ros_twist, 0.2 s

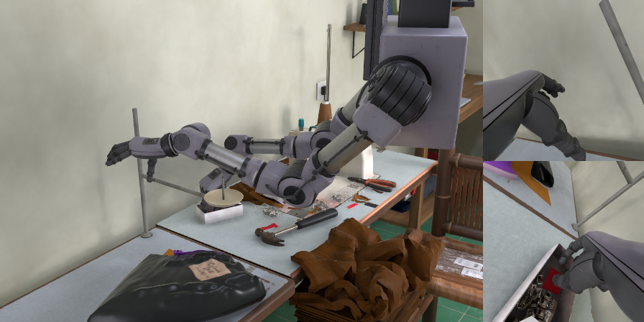R 618 -288 31, 13 -6 -99, 67 74 4, 5, tips 20 38 125, 23 76 125, 5 40 64, -11 37 59, -27 36 55. L 744 21 291, 55 -5 -84, -83 -17 -53, 96, tips 15 12 123, 26 -105 124, 5 -106 125, -16 -106 122, -40 -102 103. Base. Camera 37 1404 901, 25 -90 -37, -97 -26 -3

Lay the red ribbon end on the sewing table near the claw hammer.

right_twist: {linear: {x: -0.007, y: -0.013, z: -0.002}, angular: {x: 0.00, y: 0.00, z: 0.02}}
right_gripper: {position: 0.005}
right_thumb: {thumb_x: 0.000, thumb_y: 0.000, thumb_z: 0.000}
right_index: {index_x: 0.000, index_y: 0.000, index_z: 0.000}
right_middle: {middle_x: 0.000, middle_y: 0.000, middle_z: 0.000}
right_ring: {ring_x: 0.000, ring_y: 0.000, ring_z: 0.000}
right_little: {little_x: 0.000, little_y: 0.000, little_z: 0.000}
left_twist: {linear: {x: 0.000, y: 0.000, z: 0.000}, angular: {x: 0.00, y: 0.00, z: 0.00}}
left_gripper: {position: 0.096}
left_thumb: {thumb_x: 0.000, thumb_y: 0.000, thumb_z: 0.000}
left_index: {index_x: 0.000, index_y: 0.000, index_z: 0.000}
left_middle: {middle_x: 0.000, middle_y: 0.000, middle_z: 0.000}
left_ring: {ring_x: 0.000, ring_y: 0.000, ring_z: 0.000}
left_little: {little_x: 0.000, little_y: 0.000, little_z: 0.000}
cmd_vel: {linear: {x: 0.000, y: 0.000}, angular: {z: 0.00}}
